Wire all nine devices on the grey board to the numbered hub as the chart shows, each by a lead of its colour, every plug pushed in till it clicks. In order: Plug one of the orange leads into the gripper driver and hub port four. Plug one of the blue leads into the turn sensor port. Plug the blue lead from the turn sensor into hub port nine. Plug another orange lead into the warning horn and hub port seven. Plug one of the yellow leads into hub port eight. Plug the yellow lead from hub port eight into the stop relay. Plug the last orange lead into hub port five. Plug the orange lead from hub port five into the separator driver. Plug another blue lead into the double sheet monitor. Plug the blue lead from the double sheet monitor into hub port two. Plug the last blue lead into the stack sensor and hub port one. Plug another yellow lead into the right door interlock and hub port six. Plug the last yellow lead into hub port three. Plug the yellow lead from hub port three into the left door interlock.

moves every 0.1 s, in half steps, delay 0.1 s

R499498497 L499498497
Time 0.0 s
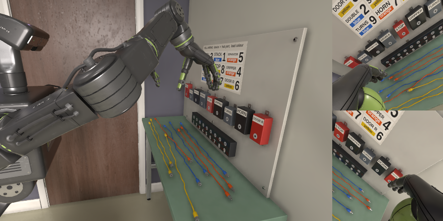C517 R525524399500600501594499533096t515488623i521606624m504606625r487607622l472604602e475514329 L477542506500600500406500467096t515512623i521394624m504394625r487393622l472396602e403547517

R499494497 L499492497
R497482497e499484502 L499482497e500484500
R497466497e500468500 L499466497e500468500
R499452497e501456503 L496452499e503458499
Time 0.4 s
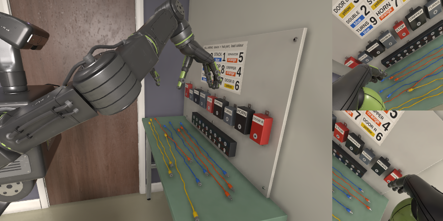C517 R525521399500600501594500533096t515488623i521606624m504606625r487607622l472604602e475513330 L477540506500600499406499467096t515512623i521394624m504394625r487393622l472396602e403545517

R499444497e500452506 L496442499e505450497
R498450499e501456504 L499450497e503454499
R496452499e501456504 L499452497e503454499
R499456497e499458502 L499454497e503458499
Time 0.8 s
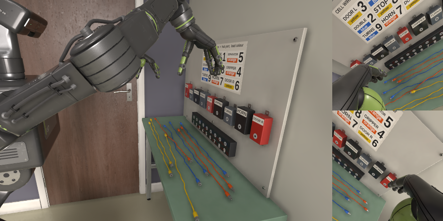C517 R525510399500600501594500533096t515488623i521606624m504606625r487607622l472604602e475503330 L477529506500600499406499467096t515512623i521394624m504394625r487393622l472396602e404535517

R499460497e500460500 L499458497e500462500
R497458497e502460501 L499456497e500460500
R497456497e502458501 L497456497e500458500
R499462497e503460499 L497462497e497462501
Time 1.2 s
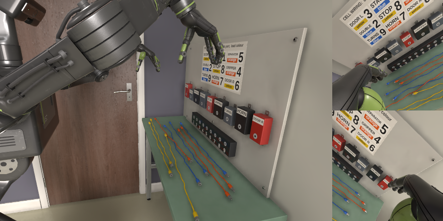C517 R525501399500600501594500533096t515488623i521606624m504606625r487607622l472604602e475494330 L477520506500600499406500467096t515512623i521394624m504394625r487393622l472396602e404526517

R499478497e503474497 L499478497e497476503
hold
hold
hold
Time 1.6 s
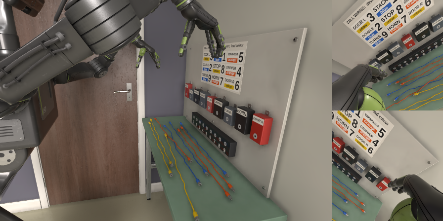C517 R525498399500600501594500533096t515488623i521606624m504606625r487607622l472604602e475488329 L477516506500600499406500467096t515512623i521394624m504394625r487393622l472396602e403521517

L497494497
hold
B501502500
B506508498
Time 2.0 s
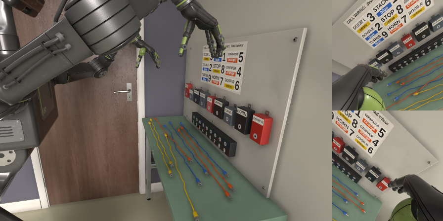C517 R525498399500600501594500533096t515488623i521606624m504606625r487607622l472604602e475488329 L477516506500600499406500467096t515512623i521394624m504394625r487393622l472396602e403521517

B514517495
B522527493
B528535491
B534542490
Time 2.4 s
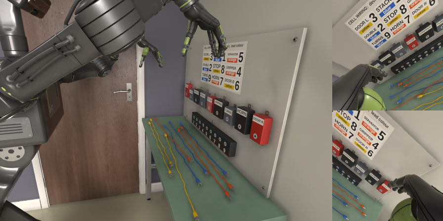C517 R529497406500600501595499532096t515488623i521606624m504606625r487607622l472604602e477488336 L482515513500600500405500469096t515512623i521394624m504394625r487393622l472396602e408521525

B539547488
R496496499 B541550487
B541551487
B541550487
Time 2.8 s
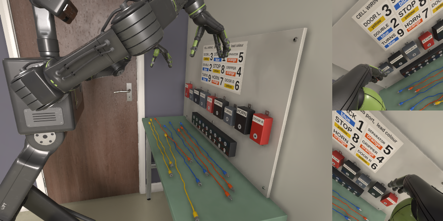C517 R539498426500600501596500528096t515488623i521606624m504606625r487607622l472604602e484488356 L496516536500600499404499472096t515512623i521394624m504394625r487393622l472396602e421521547

B538547488
B535543489
B529537491
B523529493
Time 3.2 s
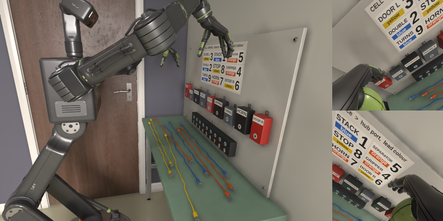C517 R548498445500600500597500525096t515488623i521606624m504606625r487607622l472604602e492488377 L510516556500600499403499475096t515512623i521394624m504394625r487393622l472396602e435521570

B516520495
B508510497
hold
hold
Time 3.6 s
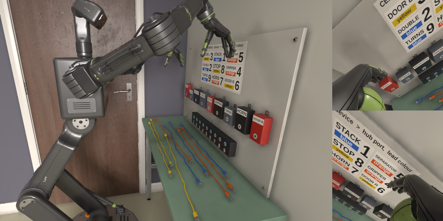C517 R552498452500600500597500523096t515488623i521606624m504606625r487607622l472604602e495488386 L515516563500600499403499477096t515512623i521394624m504394625r487393622l472396602e442520581

hold
hold
hold
hold
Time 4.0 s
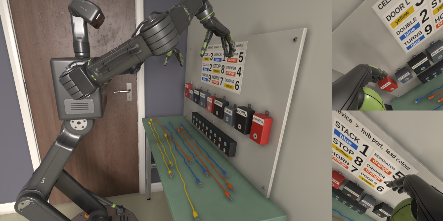C517 R552497450500600501597499523096t515488623i521606624m504606625r487607622l472604602e495488386 L514516562500600500403500477096t515512623i521394624m504394625r487393622l472396602e442521580

hold
hold
R495498495
Lm500502500
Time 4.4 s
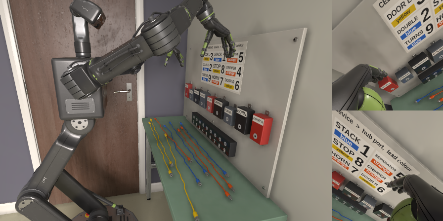C517 R552498451500600501597500523096t515488623i521606624m504606625r487607622l472604602e495488386 L514516562500600499403500477096t515512623i521394624m504394625r487393622l472396602e442521581

Li498500500m500519499r500511501l500502501
Li496500500m500544485r500542494l502524507
Li495500500m501555462r502563467l506554496
L498498498m502541456r503551448l507561468
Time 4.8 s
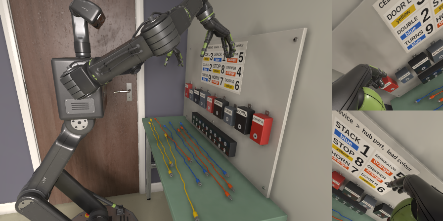C517 R552498451500600501597500523096t515488623i521606624m504606625r487607622l472604602e495488386 L514516562500600499403500477086t515512623i518395624m504428617r487423620l473411608e442521581

Li498500500m502517469r502523457l505538455
Ll501511465
Lm500501494l500500486
Lm500500496r500500498l500499494
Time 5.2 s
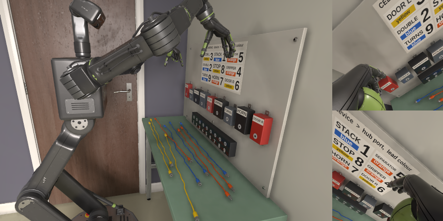C517 R552498451500600501597500523096t515488623i521606624m504606625r487607622l472604602e495488386 L514516562500600500403500477072t515512623i516395624m506456578r490461571l478462564e442521581

Rm500498500 Lr500500498
R498498498i498500500m500481499r500489501l500498501 Lr500500498
Ri496500500m500456485r500458494l502476507 Lr500500498
Ri495500500m502445462r502437467l506446496
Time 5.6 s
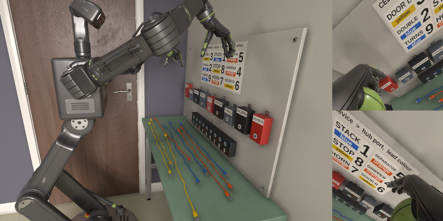C517 R552498451500600501597500523096t515488623i520606624m504594625r487599622l472602603e495488386 L515516562500600499403500477072t515512623i515394624m506456575r490461568l478461560e442521581

Rm502459456r503450448l507439468 Lr500500498
Ri498500500m502483469r502477457l505462455 Lr500499499
Rl501489465 Lr500499499
Rm500499494l500500486
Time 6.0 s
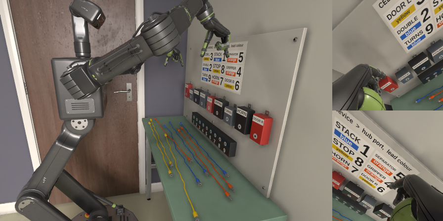C517 R552498451500600501597500523071t515488623i516605624m506544579r490540572l479538570e495488386 L515516562500600499403500477072t515512623i515394624m506456575r490460567l478461560e442521581

Rm500500496r500500498l500501494
Rm500500497r500500498
R497502503504498501500r500500498
R495508513509496504500r500500498
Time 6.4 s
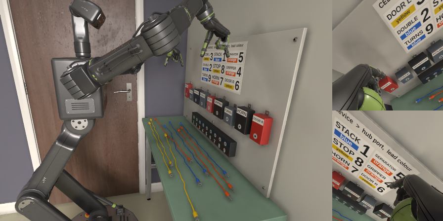C517 R552498451500600501597499524072t515488623i515605624m506544575r490539569l478539560e495488387 L515516562500600499403500477072t515512623i515394624m506456575r490460566l478461560e442521581

R491516525515494507500
R488522534521494509500r500500498
R484524544528492512500r500501499
R478526553533490517500r500501499
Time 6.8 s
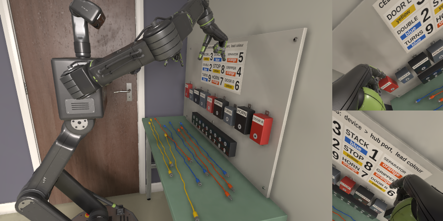C517 R550502458495599513596502528072t515488623i515606624m506544575r490539567l478539560e497491386 L515516562500600499403500477072t515512623i515394624m506456575r490460566l478461560e442521581

R471526559540490521500
R464522562546490524500
R458516560550492532500
R454506560555494537500
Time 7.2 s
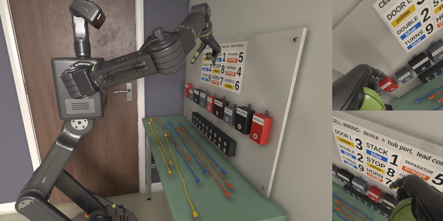C517 R543507472477588541593507537072t515488623i515606624m506544575r490540566l478539560e500500385 L515516562500600499403500477072t515512623i515394624m506456575r490460566l478461560e442521581

R451496555562494544500
R449482546565496551500
R452470532568498556500
R459456518570500562500
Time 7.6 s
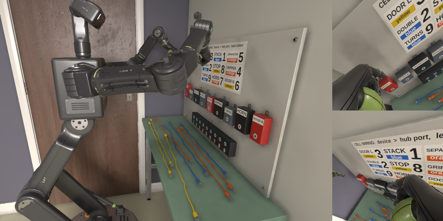C517 R532503485451549572587519546072t515488623i515606624m506544575r490540566l478539560e503514382 L515516562500600499403500477072t515512623i515394624m506456575r490460566l478461560e442521581

R472448496569502570500
R485442476569504577500
R500440455570504581500
R517444434569504585500
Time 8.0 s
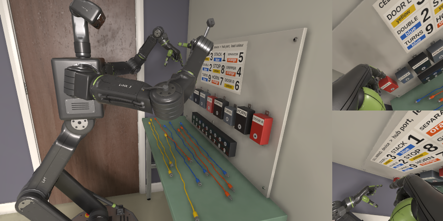C517 R527490484445480581573535558072t515488623i515606624m506544575r490540566l478539560e501532377 L515516562500600499403500477072t515512623i515394624m506456575r490460566l478461560e442521581

R533454415569504589500
R547470400568502591500
R557488388568502593500
R563508379566502592500
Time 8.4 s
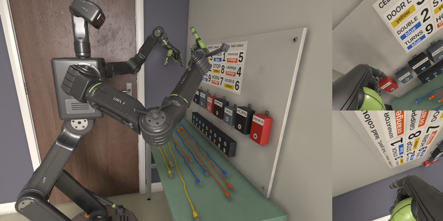C517 R537479464482418555548541577072t515488623i515606624m506544575r490540566l478539560e494548370 L515516562500600499403500477072t515512623i515394624m506456575r490460566l478461560e442521581

R564530377564502590500
R562554376564502590500
R555572381561502587500
R545588387559504587500
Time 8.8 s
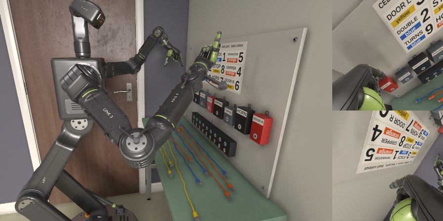C517 R553488436543411512526525593072t515488623i515606624m506544575r490540566l478539560e482561362 L515516562500600499403500477072t515512623i515394624m506456575r490460566l478461560e442521581

R531600396556506582500e437536468
R516610407552506579500e438532474
R503616419551508577500e439524472
R489616430548510572500e440514473
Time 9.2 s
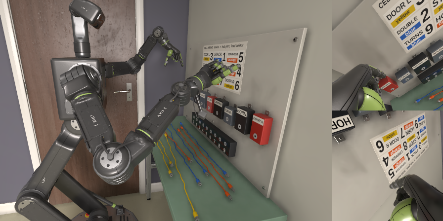C517 R561511414586453482521500598072t515488623i515606624m506544575r490540566l478539560e468568354 L515516562500600499403500477072t515512623i515394624m506456575r490460566l478461560e442521580

R476614440542510569500e444510473
R466608452537512565500e450504475
R456602460532512560500
R450592467529514555500
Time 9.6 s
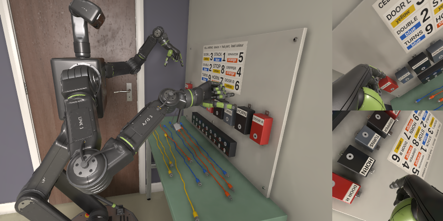C517 R556538401595507468532484593072t515488623i515606624m506544575r490540566l478539560e456570347 L515516562500600500403500477072t515512623i515394624m506456575r490460566l478461560e442521580

R446584474523514552500
R443574479520512547500
R443564481517512543500e471486481
R446556486514512538500e475484482
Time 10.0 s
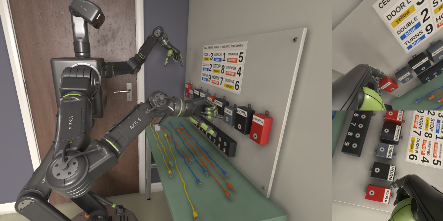C517 R544558396582546465547482587072t515488623i515606624m506544575r490540566l478539560e446569343 L515516562500600500403500477072t515512623i515394624m506456575r490460566l478461560e442521580

R449546489509510533500
R455536490506508528500
R463528492505508522500
R473518494505506515500e493490492
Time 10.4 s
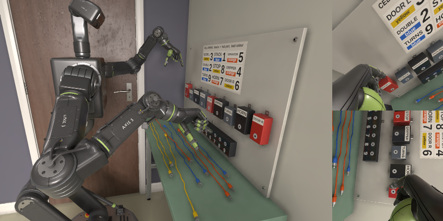C517 R534568394567565464556488582072t515488623i515606624m506544575r490540566l478539560e441566340 L515516562500600500403500477072t515512623i515394624m506456575r490460566l478461560e442521580

R480512498502504511500
R488504497501502506500
hold
R498498500
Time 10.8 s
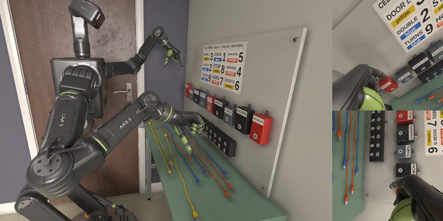C517 R530571393561570464559490580072t515488623i515606624m506544575r490540566l478539560e440565339 L515516562500600500403500477072t515512623i515394624m506456575r490460566l478461560e442521580

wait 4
R496496499
hold
hold
hold
Rt500509502i500491502 L487516505504502499500t500491502i500509502e474506515
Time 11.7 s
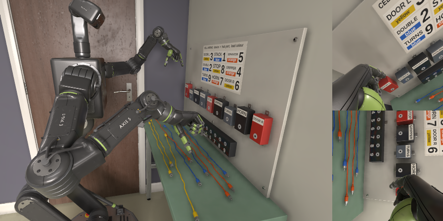C517 R530571393561570464559490580072t515488623i515606624m506544575r490540566l478539560e440565339 L515516562500600500403500477072t515512623i515394624m506456575r490460566l478461560e442521580

Rt500512501i500489501 L475536511509506498500t500488501i500511501e456512525
Rt500512501i500487501 L466552513517514496500t500488501i500513501e442524530
Rt500511500i500489500 L464558515524520495500t500489500i500511500e432530528
Rt500511500i500487500 L462560514526522493500t500489500i500513500
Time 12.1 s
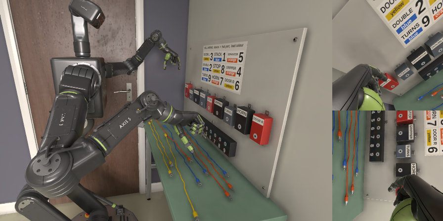C517 R530571393561570464559490580054t515499625i515594625m506544575r490540566l478539560e440565339 L511523564502600507402503482054t515501625i516406625m506456575r490460566l478461560e434523585

Rt500511500i500488500 L462560514528522494500t500489500i500512500
Rt500511500i500489500 L464560515528522494500t500489500i500511500
R500498500t500510500i500488500 L464560515528522494500t500490500i500512500
Rt500509500i500488500 L462560514528524494500t500491500i500512500
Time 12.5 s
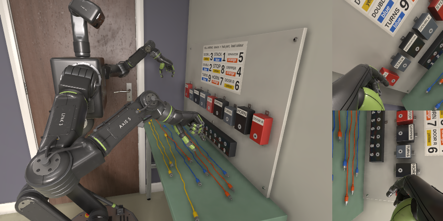C517 R530571393561570464559490580034t515512625i515579626m506544575r490540566l478539560e440565339 L503536568509596526400510499034t515488625i516421626m506456575r490460566l478461560e418529590

Rt500509500i500495500 L462560514528522494500t500491500i500505500
Rt500510500i500495500 L462560514528522494500t500490500i500505500
Rt500503499i500494499m500500499r500500499l501500499 L464560515528522494500t500497499i500506499m500500499r500500499l501500499
R498498500t501512497i502482496m500500497r500500497l501500498 L464560517528522494500t501488497i502517496m500500497r500500497l501500498
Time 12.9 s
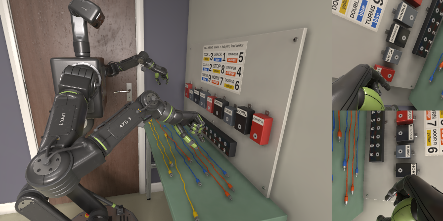C517 R530571393561570464559490580018t515524625i516569626m506544575r490540566l478539560e440565339 L496549572519588544402512518018t515476625i516431626m506456575r490460566l478461560e399528592

Rt500504499i500496499m500499500r500500499l500500499 L464562517528522494500t500496499i500504499m500500499r500500499l501500500
Rt501512497i501492497m500500499r500500498l500500499 L464562517526522493500t501488497i501508497m500500498r500500499l500500499
Rt499497501i498509502m500500502r500500502l500500501 L466560517524520493500t500503501i499495502m500500502r500500501l500500501
L470550514517514496500t499504502i498493502r500500501
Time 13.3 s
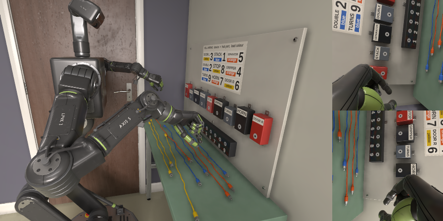C517 R530570393561570464559490580003t516532623i517558623m506543573r490540565l479539559e440565339 L489562576532576557408511537004t516468623i516442623m506456573r490460565l479461559e382520589

Rt499494502m500500501 L476538507509508498500t499506502i498492502
L487520503
hold
hold
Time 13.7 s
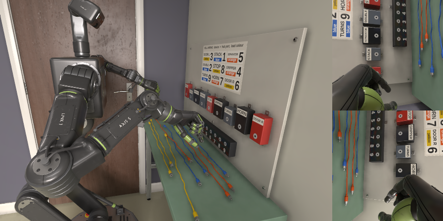C517 R530570393561570464559490580011t515528624i515565625m506544574r490540566l479539560e440565339 L484571578538570560411510544011t515471624i515436625m506456575r490460566l479461560e377515587

L500498500
hold
hold
hold
R500500500 L500496500
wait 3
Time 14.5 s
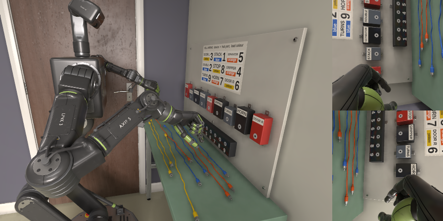C517 R530571393561570464559490580011t515528624i515565625m506544574r490540566l479539560e440565339 L484570578537570560411510544011t515472624i515435625m506456575r490460566l479461560e377515587

R509508516500502500500 L501514504500496500500
R521522537500504500500 L500532510500488500500
R526532559500510500500 L501544513500478500500
R524536577500516500500 L504548511500472500500
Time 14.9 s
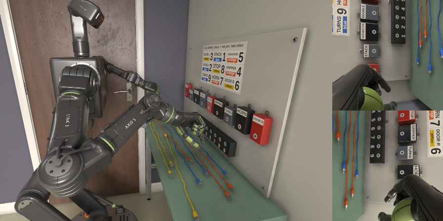C517 R533574398560570462561491579011t515528624i515565625m506544574r490540566l479539560e444566341 L484575580534570563408510538011t515472624i515435625m506456575r490460566l479461560e378517588

R506536593500522500500 L502548509500468500500
R484534603500524500500 L500546510500468500500
R468528601500526498500 L498544510502468500500
R464526601500528498500 L498544510502468500500
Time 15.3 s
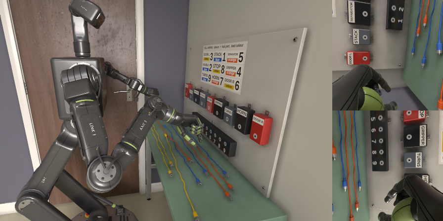C517 R533582418553571453573491568011t515528624i515565625m506544574r490540566l479539560e458582362 L484585583518571568402510516011t515472624i515435625m506456575r490460566l479461560e387526590

R474530601500528500500 L500544510500468500500
R488536602500528500500 L501544513500470500500
R496540602500528500500 L501542513500470500500
R497542600500528498500 L501542515500468500500
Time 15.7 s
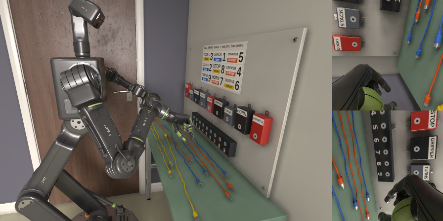C517 R528589440542571443585491551011t515528624i515565625m506544574r490540566l479539560e463593390 L483596586502571571401509493011t515472624i515435625m506456575r490460566l479461560e397536591

R500554584500526498500 L500542518502468500500
R508566559500524500500 L500542520502470500500
R517578518500518500500 L499548524500478500500
R521578480502510498500 L498550528500488500500
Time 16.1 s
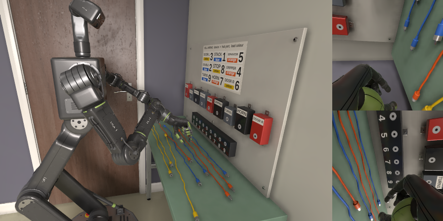C517 R529602456530570435594491534011t515528624i515565625m506544574r490540566l479539560e462595412 L483606590486570569405509471011t515472624i515435625m506456575r490460566l479461560e404546589

R517566467e492508470 L497544524
R512544472 L497530516
R505522485 L497514505
R501506494500500500500 L498502502
